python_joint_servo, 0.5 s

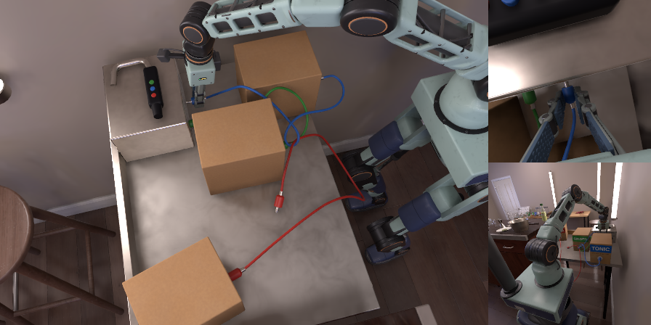R joints 10 52 -22 70 22 52 -35, 639 -255 922, 14 -6 -99, -2 -100 6, 19. Torso joints 370. Base. Camera 638 401 1853, -7 -42 -90, -97 25 -4
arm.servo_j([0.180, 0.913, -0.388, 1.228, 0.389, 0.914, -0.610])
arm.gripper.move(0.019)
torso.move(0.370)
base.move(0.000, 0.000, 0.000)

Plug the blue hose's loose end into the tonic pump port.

arm.servo_j([0.181, 1.006, -0.410, 1.048, 0.412, 0.999, -0.575])
arm.gripper.move(0.000)
torso.move(0.369)
base.move(0.000, 0.000, -0.001)
